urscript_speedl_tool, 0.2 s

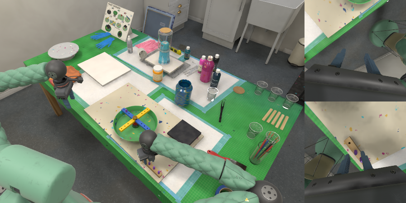R -20 988 510, 0 100 0, 92 0 39, 33. L -432 744 718, 1 100 0, 0 0 -100, 57. Base. Camera 1061, 0 72 69, 100 0 0

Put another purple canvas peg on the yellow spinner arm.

speedl(in_tool([-0.002, 0.006, 0.077, -0.02, -0.01, 0.00]), a=5) # right
rq_move(192) # right
speedl(in_tool([0.000, 0.000, 0.000, 0.00, 0.00, 0.00]), a=5) # left
rq_move(122) # left
set_base([0.000, 0.000, 0.00])
